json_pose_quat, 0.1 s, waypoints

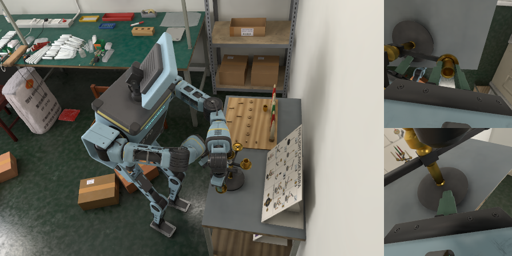R 464 49 32, 81 -25 -54, -29 -96 0, 0. L 537 -85 140, 0 1 -100, 13 -99 -1, 29. Base. Camera 950 -772 1445, -41 54 -73, 86 49 -12
{"right": {"position": [0.464, 0.049, 0.032], "rotation": [0.070, 0.867, -0.130, 0.476], "gripper": 0.000}, "left": {"position": [0.537, -0.085, 0.140], "rotation": [0.003, -0.998, -0.065, 0.002], "gripper": 0.029}, "base": [0.000, 0.000, 0.000]}

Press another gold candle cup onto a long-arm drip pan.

{"right": {"position": [0.463, 0.048, 0.029]}, "left": {"position": [0.537, -0.085, 0.139], "rotation": [0.000, -0.998, -0.064, 0.005], "gripper": 0.015}}
